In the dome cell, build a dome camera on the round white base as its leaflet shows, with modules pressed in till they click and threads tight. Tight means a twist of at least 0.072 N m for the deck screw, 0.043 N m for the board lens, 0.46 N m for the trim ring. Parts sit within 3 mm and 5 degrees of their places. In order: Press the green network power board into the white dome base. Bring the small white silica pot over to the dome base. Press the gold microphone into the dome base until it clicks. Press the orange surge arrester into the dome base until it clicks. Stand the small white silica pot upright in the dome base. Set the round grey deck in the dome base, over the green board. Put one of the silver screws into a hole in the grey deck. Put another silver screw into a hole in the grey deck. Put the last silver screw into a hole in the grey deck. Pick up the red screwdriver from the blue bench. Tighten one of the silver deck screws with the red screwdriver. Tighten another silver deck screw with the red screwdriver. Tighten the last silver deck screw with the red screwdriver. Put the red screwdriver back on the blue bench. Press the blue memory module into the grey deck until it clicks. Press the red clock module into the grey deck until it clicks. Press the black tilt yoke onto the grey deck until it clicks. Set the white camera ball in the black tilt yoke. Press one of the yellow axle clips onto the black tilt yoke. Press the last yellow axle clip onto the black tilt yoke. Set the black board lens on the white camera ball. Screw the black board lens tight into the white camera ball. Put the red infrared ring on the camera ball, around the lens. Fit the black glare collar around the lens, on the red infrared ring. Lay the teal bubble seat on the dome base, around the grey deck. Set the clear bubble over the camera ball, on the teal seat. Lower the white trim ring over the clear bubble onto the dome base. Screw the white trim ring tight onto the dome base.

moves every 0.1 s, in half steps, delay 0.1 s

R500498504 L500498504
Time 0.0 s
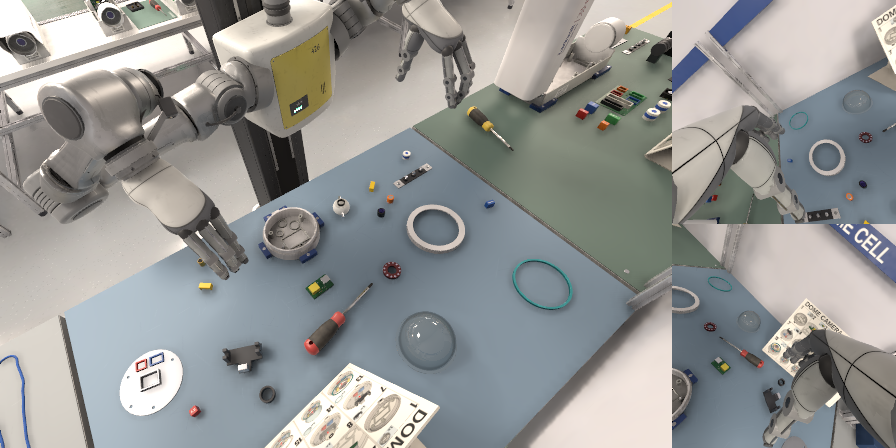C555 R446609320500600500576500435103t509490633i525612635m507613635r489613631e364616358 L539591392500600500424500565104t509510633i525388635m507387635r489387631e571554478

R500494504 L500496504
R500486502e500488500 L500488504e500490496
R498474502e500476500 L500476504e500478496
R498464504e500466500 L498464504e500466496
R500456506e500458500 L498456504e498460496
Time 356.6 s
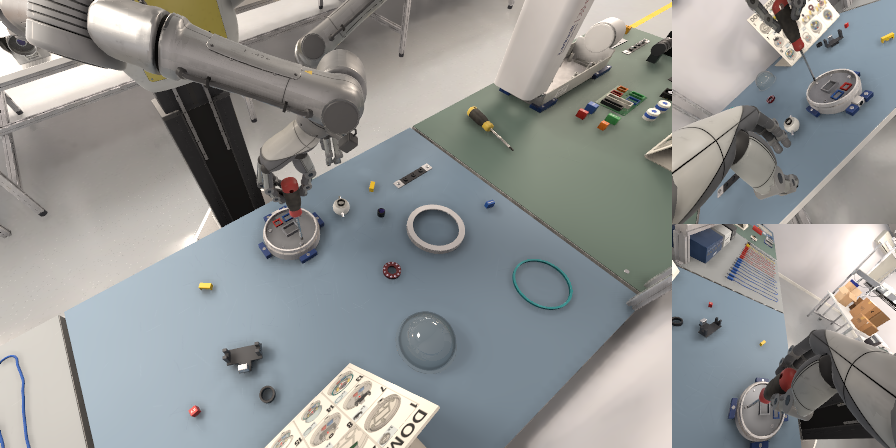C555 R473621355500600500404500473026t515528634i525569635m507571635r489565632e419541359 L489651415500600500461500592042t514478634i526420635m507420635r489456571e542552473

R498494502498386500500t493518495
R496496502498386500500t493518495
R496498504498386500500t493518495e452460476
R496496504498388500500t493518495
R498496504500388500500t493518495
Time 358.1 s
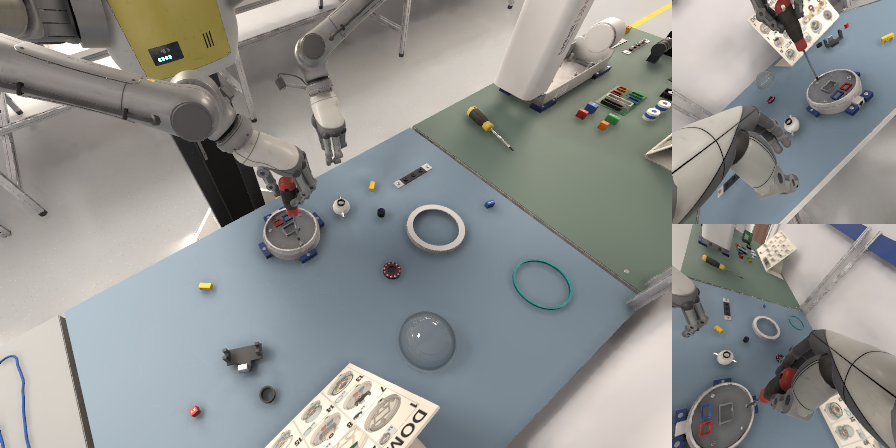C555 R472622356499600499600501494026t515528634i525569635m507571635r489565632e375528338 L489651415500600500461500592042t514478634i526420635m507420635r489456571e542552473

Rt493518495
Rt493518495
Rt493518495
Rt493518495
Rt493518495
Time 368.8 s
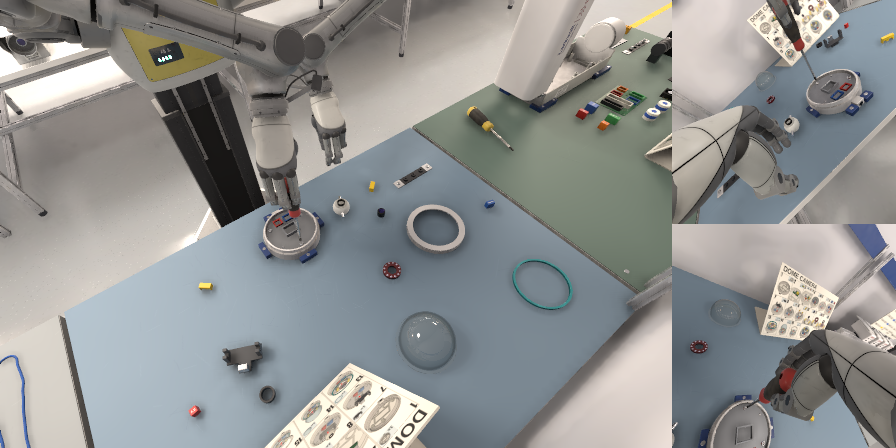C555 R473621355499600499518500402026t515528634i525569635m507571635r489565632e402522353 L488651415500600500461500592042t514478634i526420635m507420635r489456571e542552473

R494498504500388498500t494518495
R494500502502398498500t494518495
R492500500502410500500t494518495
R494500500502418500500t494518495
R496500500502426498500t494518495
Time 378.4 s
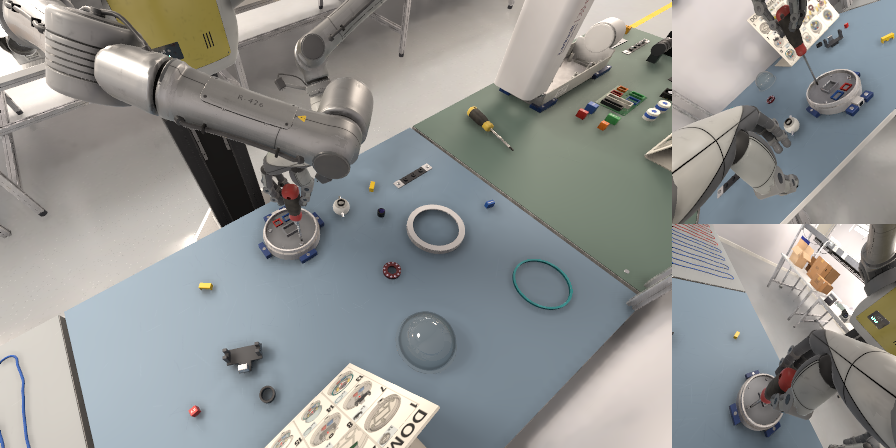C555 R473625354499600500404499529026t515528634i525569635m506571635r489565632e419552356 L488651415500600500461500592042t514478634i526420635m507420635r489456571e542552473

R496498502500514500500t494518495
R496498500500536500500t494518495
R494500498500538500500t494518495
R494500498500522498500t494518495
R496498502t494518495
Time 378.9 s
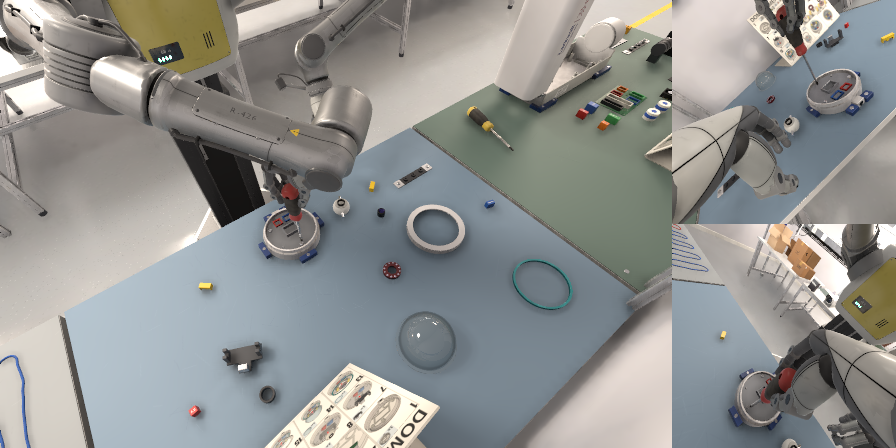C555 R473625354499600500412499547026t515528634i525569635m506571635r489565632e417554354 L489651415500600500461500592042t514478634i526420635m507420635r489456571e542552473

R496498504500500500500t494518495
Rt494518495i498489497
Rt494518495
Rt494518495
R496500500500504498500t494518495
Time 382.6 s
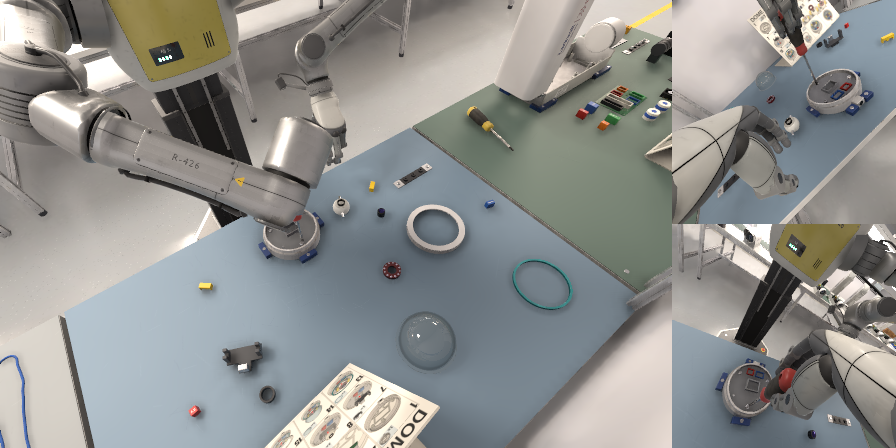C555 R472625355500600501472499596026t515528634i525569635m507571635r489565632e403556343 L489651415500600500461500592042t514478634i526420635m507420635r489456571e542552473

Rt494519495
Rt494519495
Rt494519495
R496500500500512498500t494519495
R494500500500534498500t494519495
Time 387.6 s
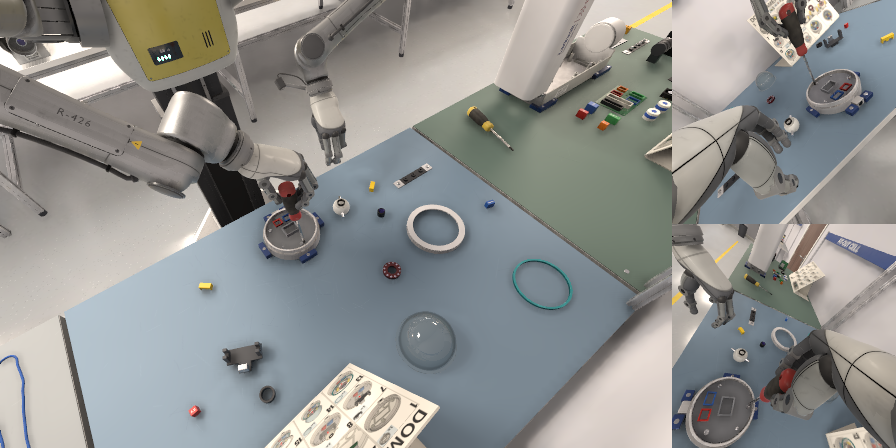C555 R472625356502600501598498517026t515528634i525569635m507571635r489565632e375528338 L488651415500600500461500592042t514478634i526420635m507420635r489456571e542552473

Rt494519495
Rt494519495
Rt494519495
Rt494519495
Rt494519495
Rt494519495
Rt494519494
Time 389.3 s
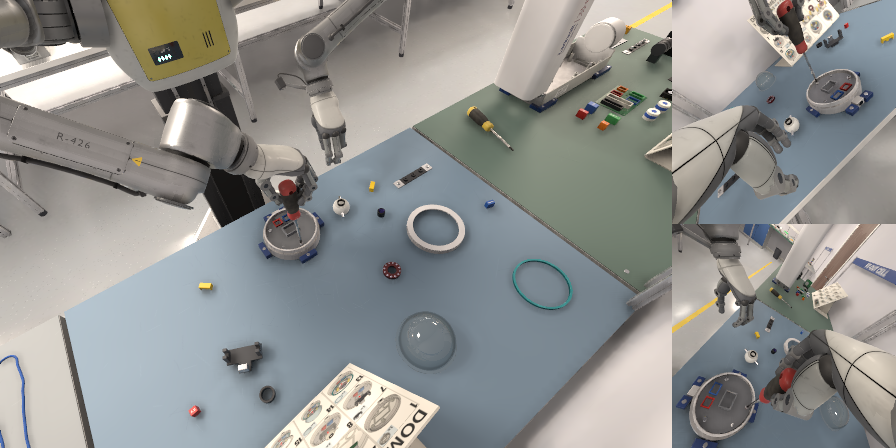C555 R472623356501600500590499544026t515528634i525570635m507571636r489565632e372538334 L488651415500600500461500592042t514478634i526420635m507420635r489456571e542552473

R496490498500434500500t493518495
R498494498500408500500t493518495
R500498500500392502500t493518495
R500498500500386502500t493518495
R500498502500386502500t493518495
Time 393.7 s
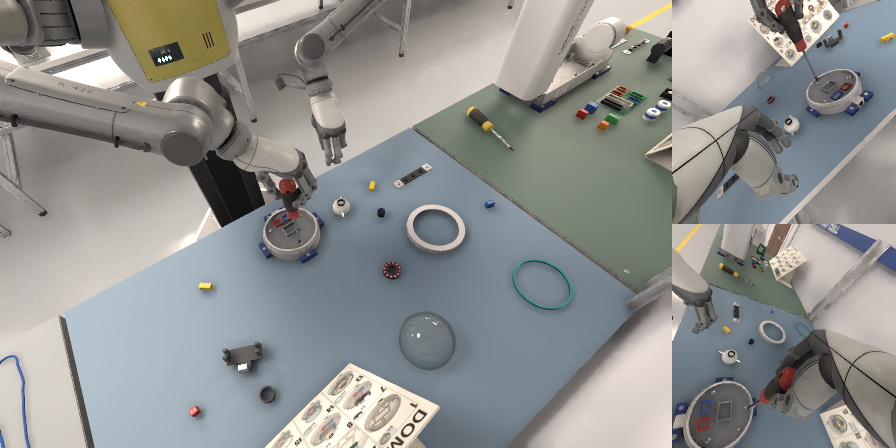C555 R472622356501600500600499500026t515528634i525570636m507571635r489565632e371534335 L488651415500600500461500592042t514478634i526420635m507420635r489456571e542552473

R498502500502500498500t493518495
R498504502502500498500t493518495
Rt493518495
R498502502t493518495
R498504502t493518495
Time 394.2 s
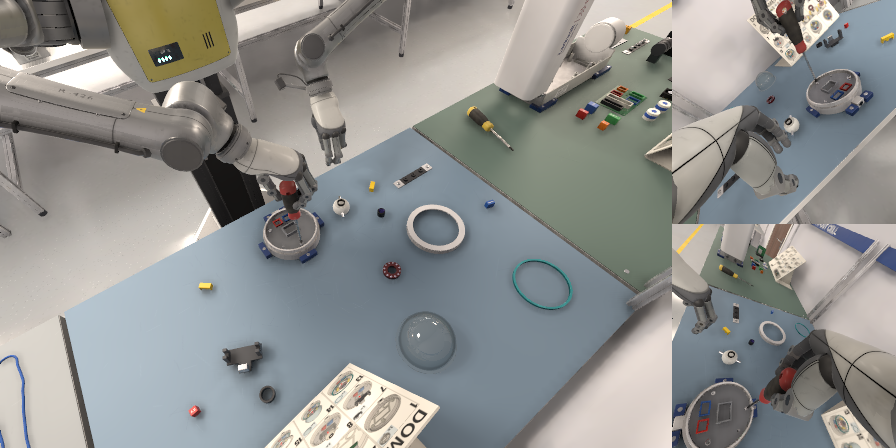C555 R473623355502600501600498500026t515528634i526569635m507571635r489565632e371535335 L488651415500600500461500592042t514478634i526420635m507420635r489456571e542552473

R498504502t493518495
R496502502t493518495
R496500502t493518495
Rt493518495
Rt493518495
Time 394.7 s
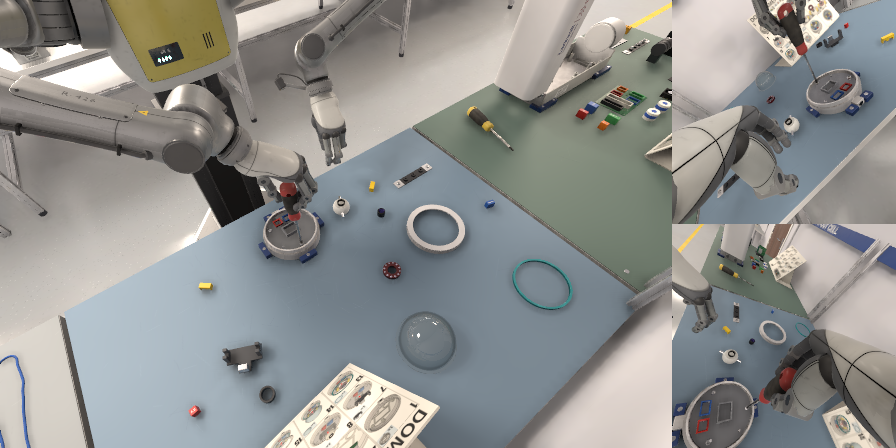C555 R472624356502600501600498500026t515528634i526569635m507571635r489565632e371536335 L488651415500600500461500592042t514478634i526420635m507420635r489456571e542552473

Rt494518495
Rt494518495
Rt494518495
Rt494518495
Rt494518495
Rt494518495
R500498504t494518495
Rt494518495
R498498502t494518495
Rt494518495
Rt494518495
R498500502500510500500t494518495
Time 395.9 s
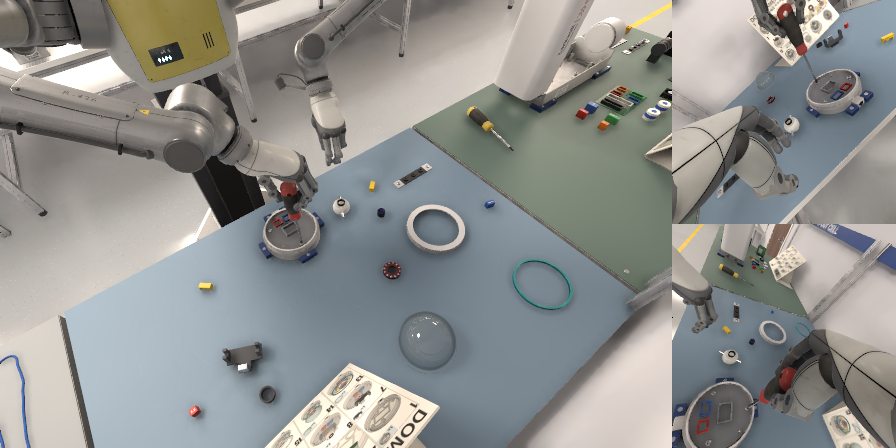C555 R473624356502600501600498500026t515528634i526569635m507571635r489565632e372536335 L488651415500600500461500592042t514478634i526420635m507420635r489456571e542552473

R498502502500528500500t494518495
R498502504500542500500t494518495
R498502504500548500500t494518495
R498502502498538500500t494518495
R498502500498520500500t494518495
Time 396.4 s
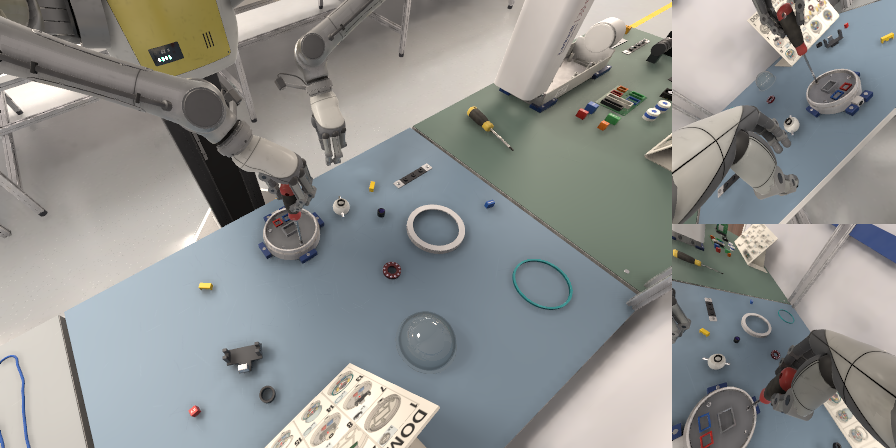C555 R473624356503600501596498471026t515528634i526569635m507571635r489565632e378525341 L488651415500600500461500592042t514478634i526420635m507420635r489456571e542552473

Rt494518495
Rt494518495
Rt494518495
R496502504500522502500t494518495e510516496
R498502504500562502500t494518495e532522500
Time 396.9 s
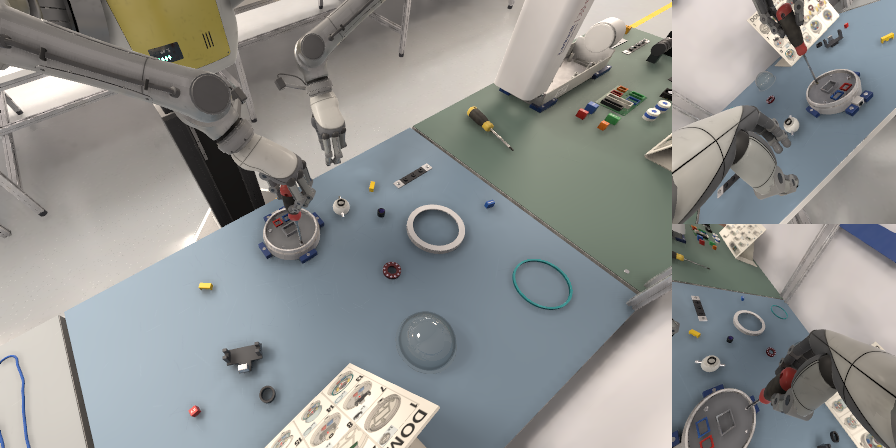C555 R473624355502600500593498464026t515528634i526569635m507571635r489565632e380524342 L488651415500600500461500592042t514478634i526420635m507420635r489456571e542552473

R498502502498570500500t494518495
R500502502498542498500t494518495
Rt494518495
Rt494518495
Rt494518495
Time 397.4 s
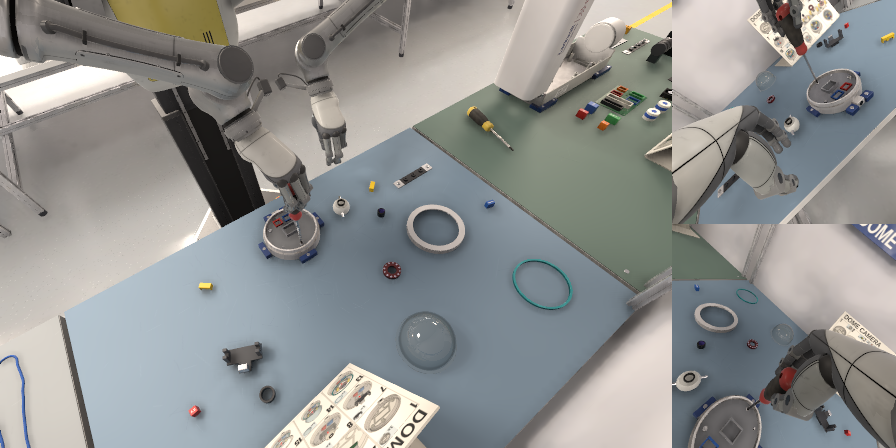C555 R473624356503600500574498433026t515528634i526569635m507571635r489565632e386526343 L489651415500600500461500592042t514478634i526420635m507420635r489456571e542552473

R496502500500522500500t494518495
R498502502500562500500t494518495
R500502504500570500500t494518495
R500502504498542502500t494518495
Rt494518495
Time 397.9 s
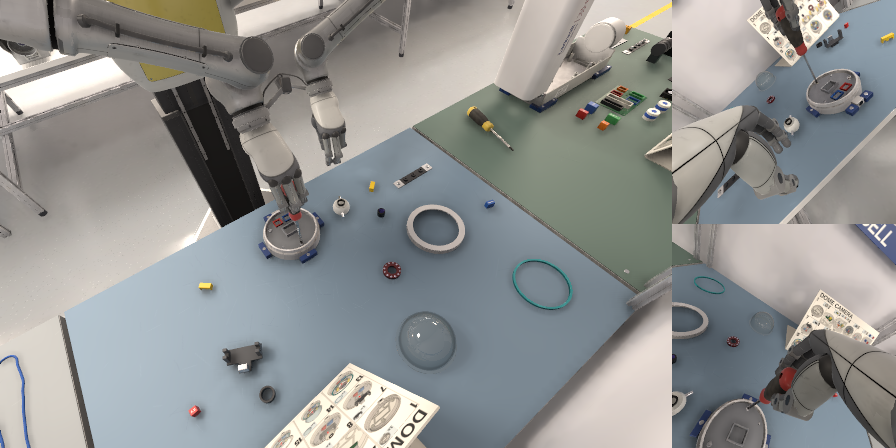C555 R473624356503600499546498411026t515528634i526569635m507571635r489565632e393527346 L489651415500600500461500592042t514478634i526420635m507420635r489456571e542552473

Rt494518495
Rt494518495
Rt494518495
Rt494518495
Rt494518495
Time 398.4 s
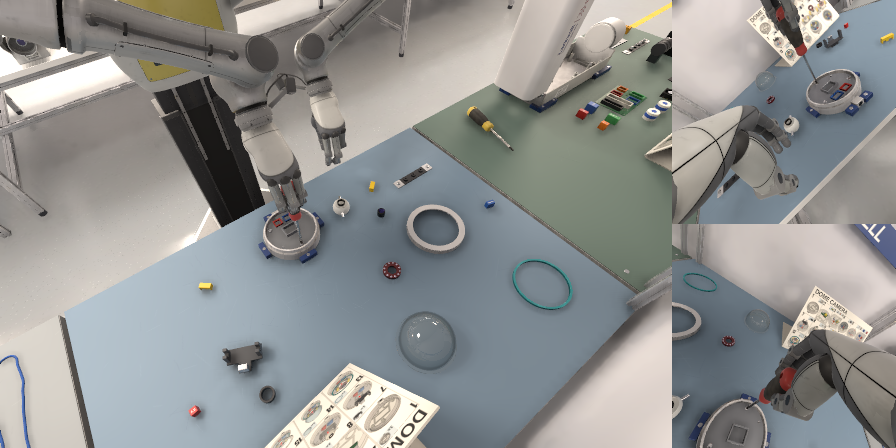C555 R473624356502600499544498410026t515528634i526569635m507571635r489565632e395527347 L488651415500600500461500592042t514478634i526420635m507420635r489456571e542552473

Rt494518495
R496500500500522500500t494518495e522504512
R498500498500564500500t494518495
R500500500500570500500t494518495
R500502504500540500500t494518495
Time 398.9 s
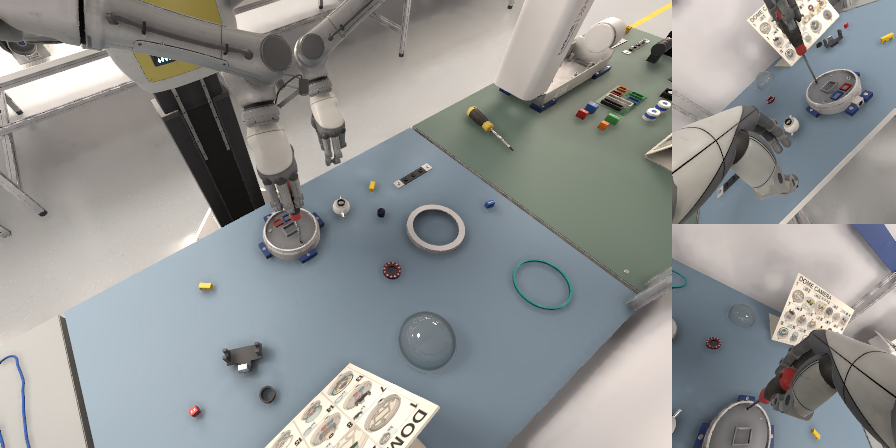C555 R473624355502600498518498402026t515528634i526569635m507571635r489565632e400527349 L488651415500600500461500592042t514478634i526420635m507420635r489456571e542552473

Rt494518495
Rt494518495
Rt494518495
R496500500500522500500t494518495
R498500500500564500500t494518495
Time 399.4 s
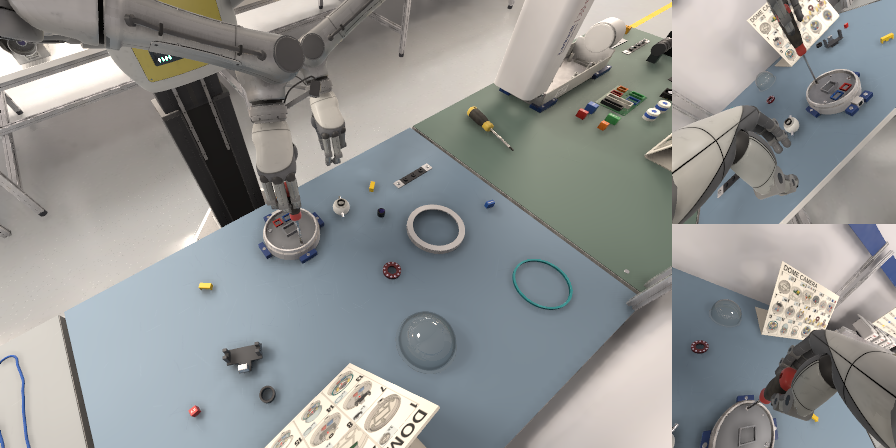C555 R473624355502600498506498400026t515528634i526569635m507571635r489565632e404528351 L488651415500600500461500592042t514478634i526420635m507420635r489456571e542552473

R500502500500570502500t494518495
R500500502500540502500t494518495
Rt494518495
Rt494518495
Rt494518495
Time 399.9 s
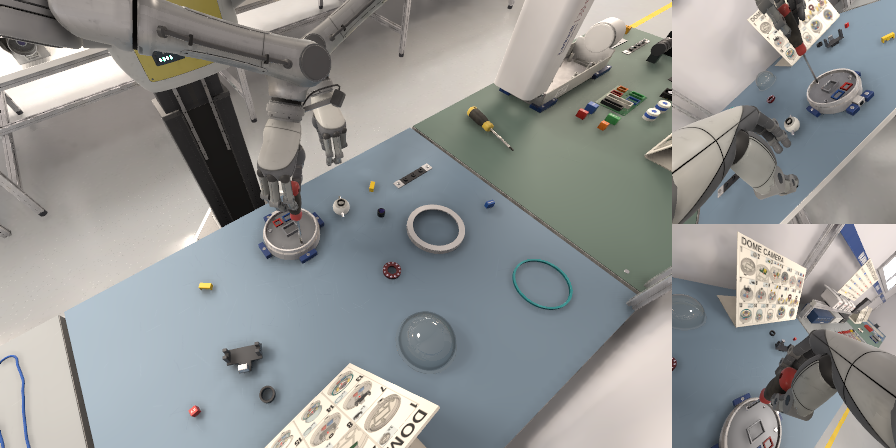C555 R474624355501600498470498405026t515528634i526569635m507571635r489565632e410532355 L489651415500600500461500592042t514478634i526420635m507420635r489456571e542552473

R498500500500522500500t494518495
R498502500500564500500t494518495
R498500500500572500500t494518495
R498500500500540500500t494518495
Rt494518495
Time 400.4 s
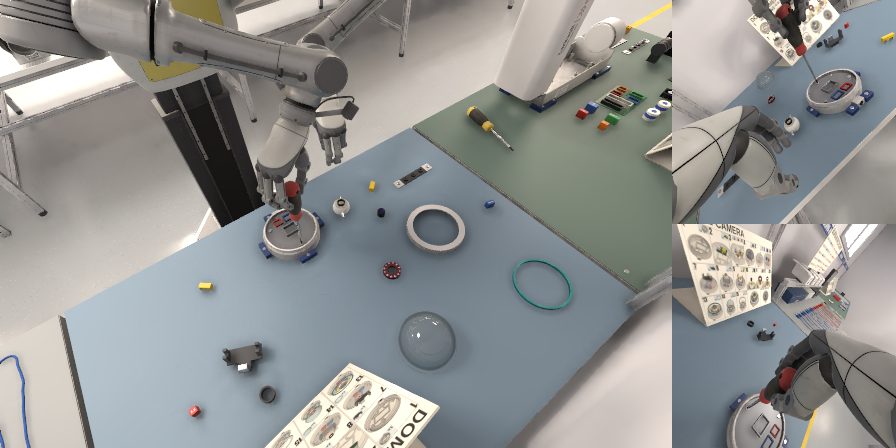C555 R474624355500600498437498422026t515528634i526569635m507571635r489565632e415537356 L489651415500600500461500592042t514478634i526420635m507420635r489456571e542552473

Rt494518495
R496500502500500500500t494518495
Rt494518495
Rt494518495
R496500500500512500500t494518495
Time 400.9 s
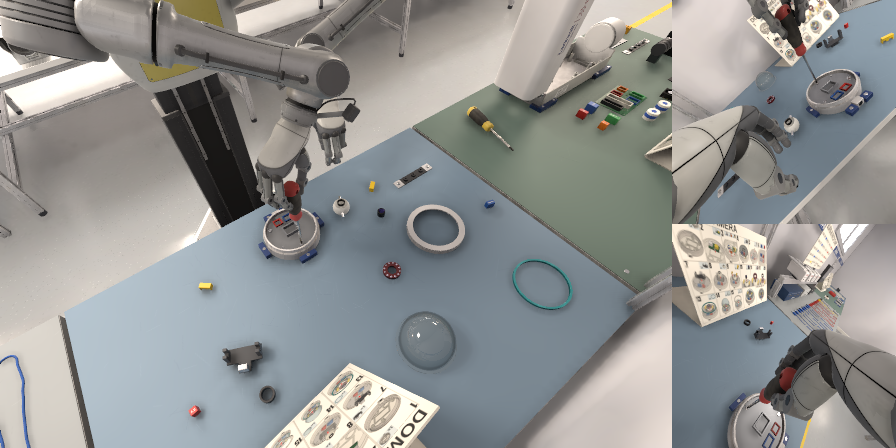C555 R473624355500600498436498423026t515528634i526569635m507571635r489565632e415538357 L488651415500600500461500592042t514478634i526420635m507420635r489456571e542552473

R496500498500536500500t494518495
R496500498500540500500t494518495
R498500500500522500500t494518495
Rt494518495
R496500502t494517495
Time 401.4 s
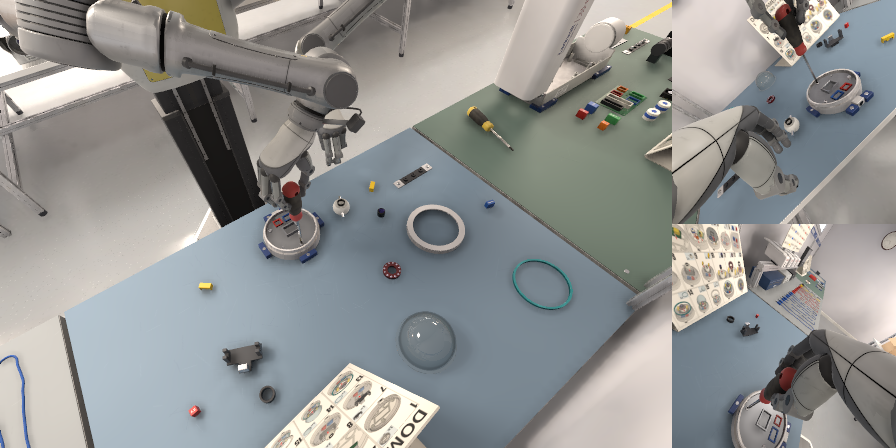C555 R473624355499600498422498438026t515528634i526569635m507571635r489565632e417541357 L489651415500600500461500592042t514478634i526420635m507420635r489456571e542552473

Rt494518495
R496500500500514500500t494518495
R496500500500536500500t494518495e514518508
R496500500500538500500t494518495e516512512
R498500500500522500500t494518495
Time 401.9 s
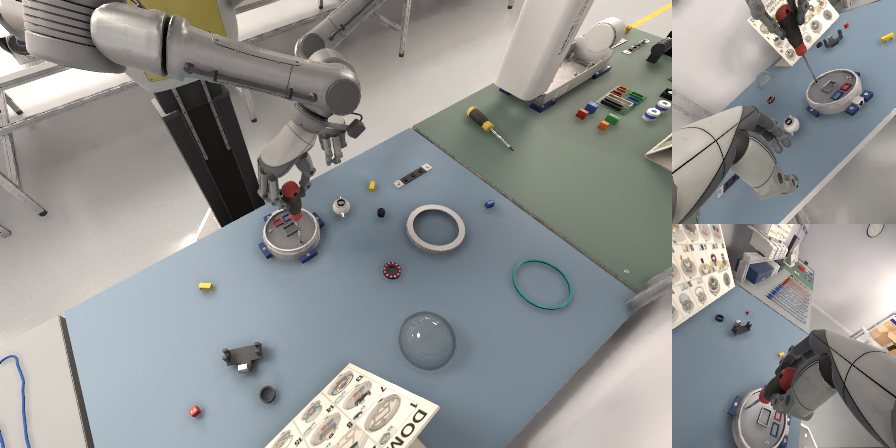C555 R473624355499600498413498451026t515528634i526569635m507571635r489565632e418542358 L488651415500600500461500592042t514478634i526420635m507420635r489456571e542552473

Rt494518495
Rt494518495
R494500500t494518495
R494500500500514500500t494518495e508504506
R496500500500536500500t494518495m500494498e514508512
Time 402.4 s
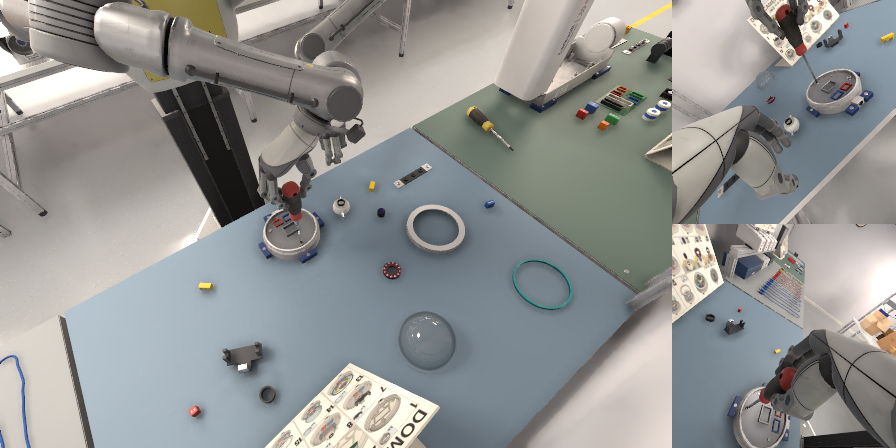C555 R473624355499600499410498456026t515528634i526569635m507571635r489565632e419543359 L488651415500600500461500592042t514478634i526420635m507420635r489456571e542552473

R498500498500538500500t494518495
R498500498500522500500t494518495
Rt495518495m500495498
Rt495518495
Rt495518495i497488496
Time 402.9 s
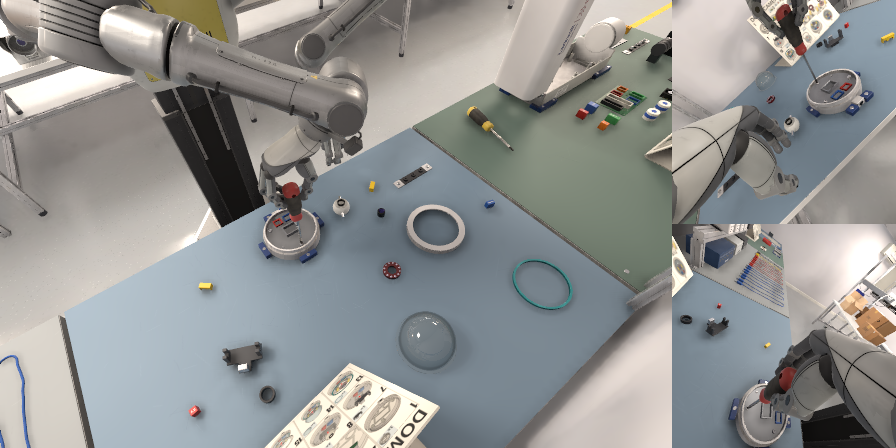C555 R473624355498600499403498475026t515528634i526569635m508571635r489565632e421544360 L489651415500600500461500592042t514478634i526420635m507420635r489456571e542552473

R496500502500514498500t495517495
R496500502500536498500t495517495
R496500500500538500500t495518495
R496500498500522500500t495518496
R496500500500508500500t495518496
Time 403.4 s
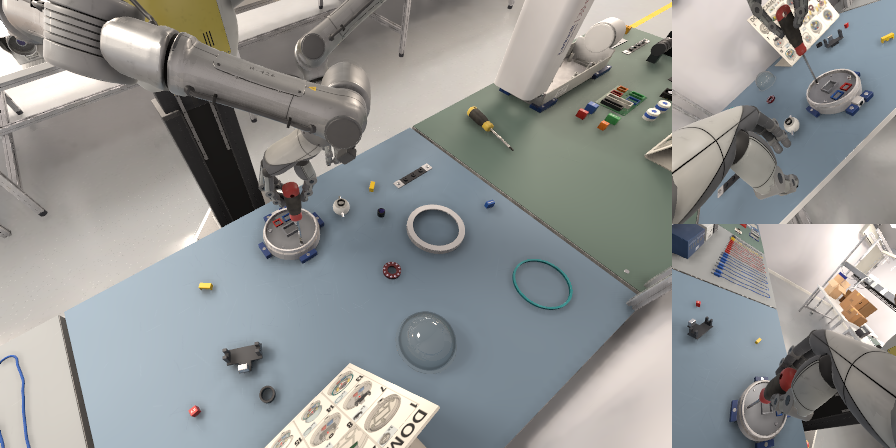C555 R473625355498600499400498494026t515528634i525569635m508571635r489565632e421546359 L489651415500600500461500592042t514478634i526420635m507420635r489456571e542552473

Rt495518496i499489497
Rt495518495
R496500502500514500500t495518495
R496500500500536500500t495518495
R496500498500540500500t495518495
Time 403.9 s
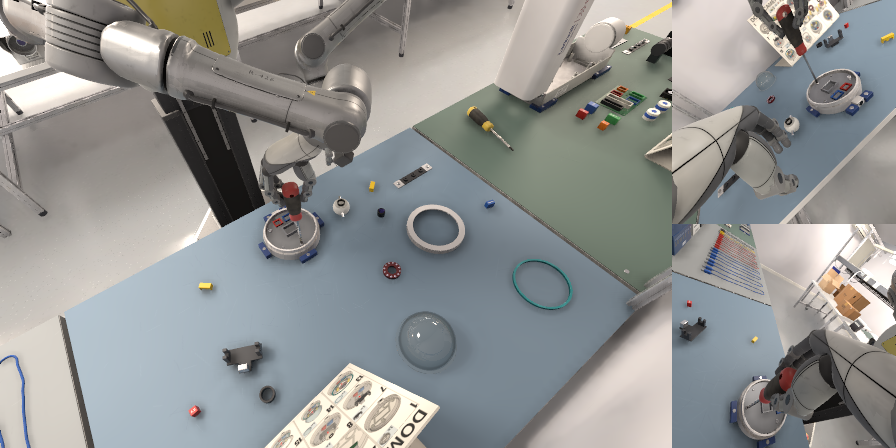C555 R473624355498600499400498502026t515528634i526569635m508571635r489565632e421547359 L489651415500600500461500592042t514478634i526420635m507420635r489456571e542552473

Rt495518495
Rt495518495
R496500502500502500500t495518495
Rt495518495
Rt495518495
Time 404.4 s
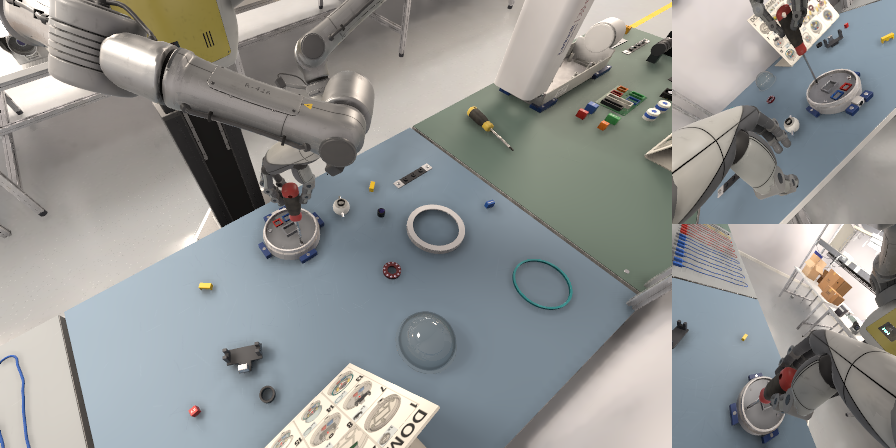C555 R473624355498600499401498516026t515528634i526569635m508571635r489565632e420550358 L489651415500600500461500592042t514478634i526420635m507420635r489456571e542552473

Rt495518495
Rt495518495
Rt495518495
Rt495518495
R496500502500488500500t496518495
R498502502500458500500t496518495
R498500502500448500500t496518495i497488496
R496498502500468500500t496518495
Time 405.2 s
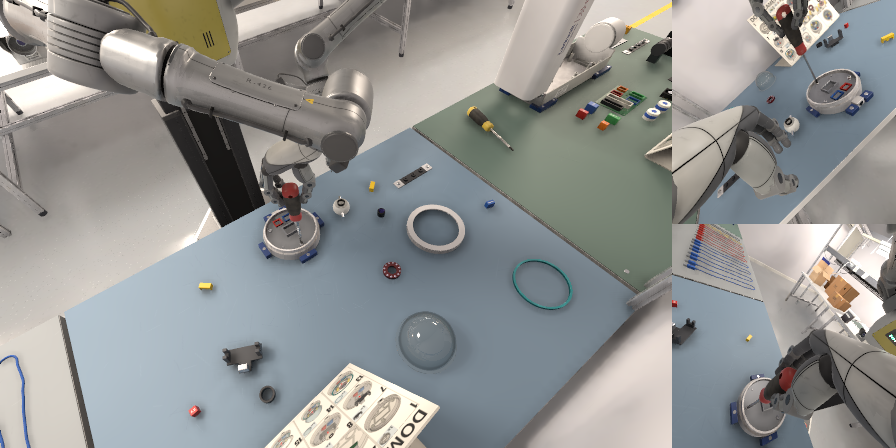C555 R473625355499600499400499503026t515528634i526569635m508571635r489565632e420548358 L488651415500600500461500592042t514478634i526420635m507420635r489456571e542552473

R496496500t496518495
R496494500t496518495
R496492500t496518495
R496488502t496518495
R496488502t496518495
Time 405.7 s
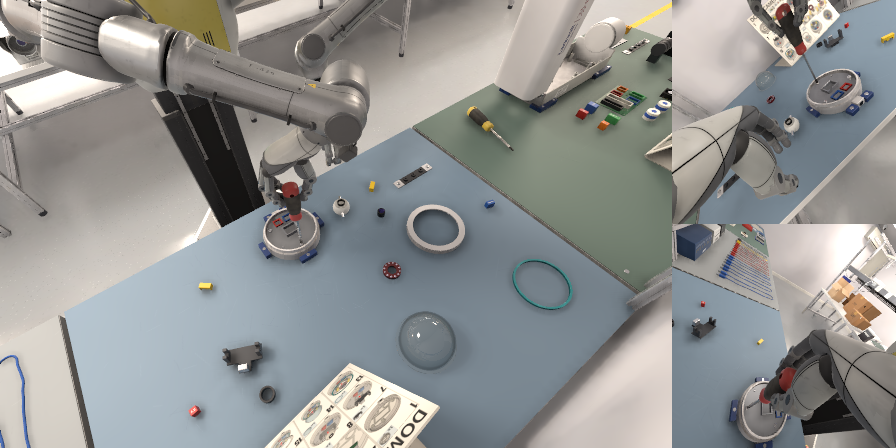C555 R473624355499600499401499489026t515528634i525570635m508571635r489565632e420546359 L489651415500600500461500592042t514478634i526420635m507420635r489456571e542552473

Rt496518495
Rt496518495
Rt496518495
Rt496518495
Rt496518495
R496496502t496518495
R496486502t496518495e504490508
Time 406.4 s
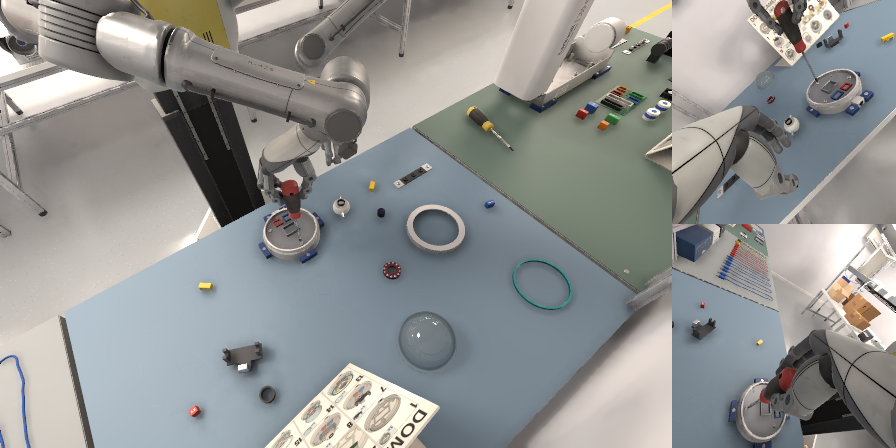C555 R473623355499600499401498489026t515528634i525570635m508571635r489565632e420545359 L489651415500600500461500592042t514478634i526420635m507420635r489456571e542552473

R496476502500496500500t496518495e506478512
R492472504500478500500t496518495i499488496e502462514
R486478506500458500500t496518495e494456510
R482484508500438500500t496518495e486452506
R478490510500424500500t496518495e478450500
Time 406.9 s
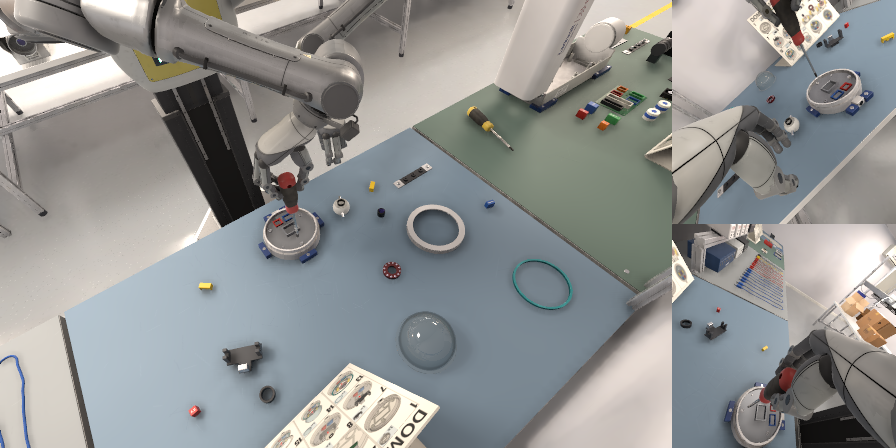C555 R472618356499600499405499468026t515528634i525569635m508571635r489565632e419537361 L489651415500600500461500592042t514478634i526420635m507420635r489456571e542552473

R476494510500416500500t496518495e472448498
R476496510498414500500t496518495
R476498512500412500500t496518495e458464482
R476496512500412500500t496518495e450470474
R476498510500412500500t496518495e446470474
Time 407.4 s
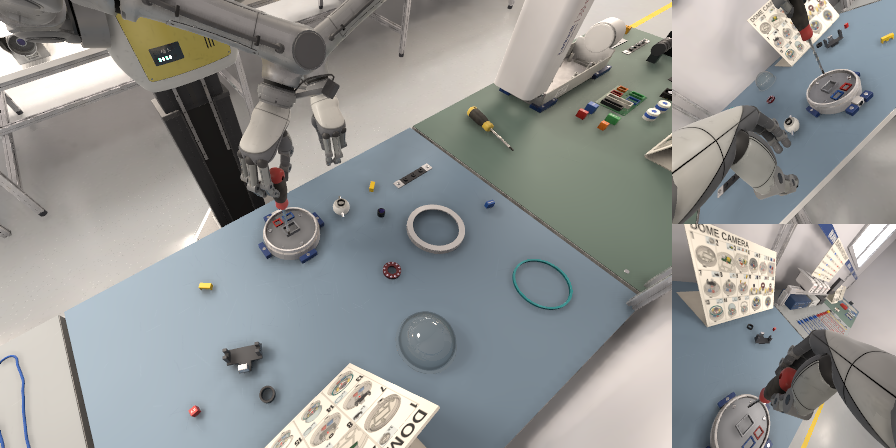C555 R466618358500600498456498410026t515528634i525569635m508571635r489565632e410523359 L489651415500600500461500592042t514478634i526420635m507420635r489456571e542552473

R476498512500412500500t496518495
R476498512500412500500t496518495
R476498512500414500500t496518495
R476498512500414500500t496518495
R474500510500412500500t496518495e414492464
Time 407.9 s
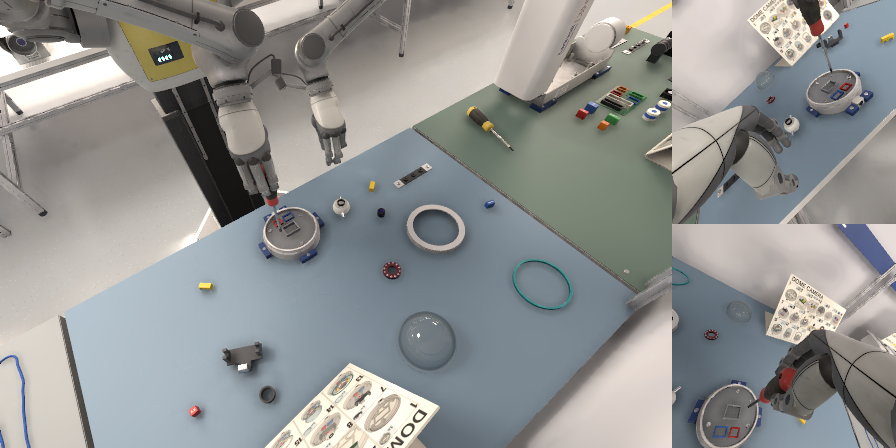C555 R461618361501600498535498406026t515528634i525569635m508571635r489565632e394516352 L488651415500600500461500592042t514478634i526420635m507420635r489456571e542552473

R474500510502412498500t496518495e410498466
R476500510502414498500t496518495e410502468
R478498510502422500500t496518495m499495499
R480500508502428500500t496518495
R484502506502438500500t496518495
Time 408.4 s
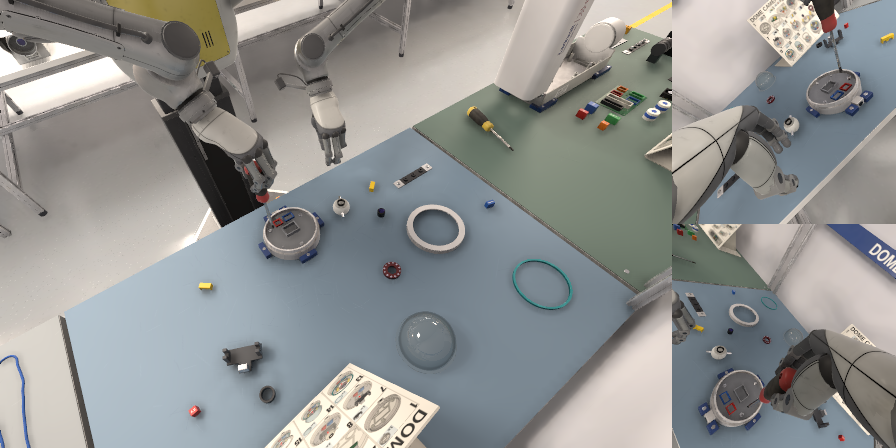C555 R456618364502600499590498457026t515528634i525569635m507571635r489565632e372514345 L488651415500600500461500592042t514478634i526420635m507420635r489456571e542552473

R486506504502448500500t496518495
R488506504504458500500t496518495e488496502
R492506502504468498500t496518495e486514492
R496508500502482498500t496518495e486528482
R496510498502492498500t496518495e490532480
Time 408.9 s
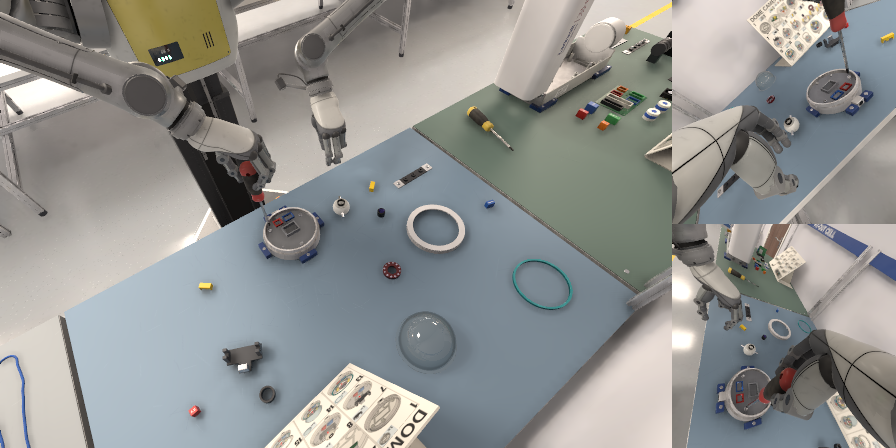C555 R453620365502600500600498498026t515528634i525569635m507571635r489565632e365513344 L488651415500600500461500592042t514478634i526420635m507420635r489456571e542552473

R498506500502496500500t496518495e494524486
Rt496518495e498514492
R498500502t496518495
Rt496518495
Rt496518495
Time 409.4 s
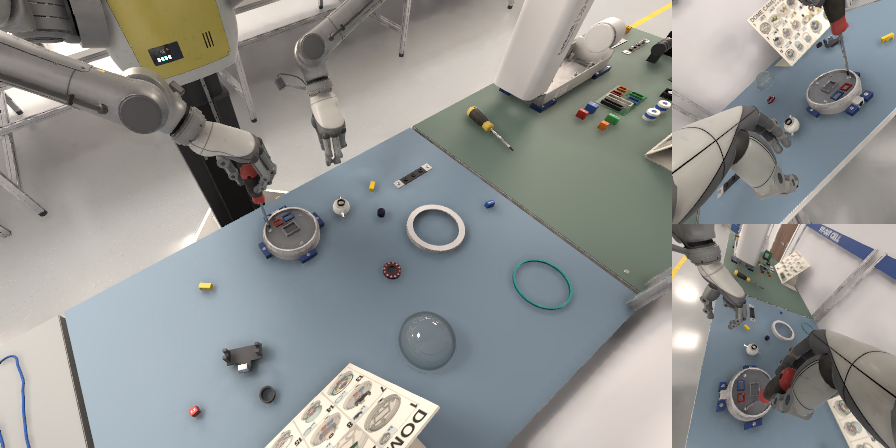C555 R453621365502600501600498501026t515528634i525569635m507571635r489565632e363517341 L488651415500600500461500592042t514478634i526420635m507420635r489456571e542552473

Rt496518495
Rt496518495
Rt496518495
Rt496518495
Rt496518495
Rt496518495
Rt496518495
R498502504498500500500t496518495
R500504504496500500500t496518495
R500504504t496518495
R498502504t496518495
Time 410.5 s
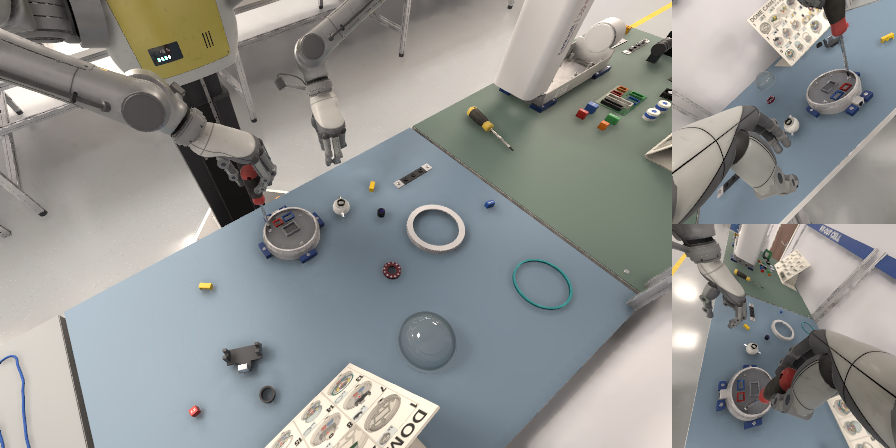C555 R453622365502600500600498501026t515528634i525569635m507571635r489565632e364517342 L488651415500600500461500592042t514478634i526420635m507420635r489456571e542552473

R496502504t496518495
R498504502t496518495
R498506502t496518495
R498506504t496518495
Rt496518495
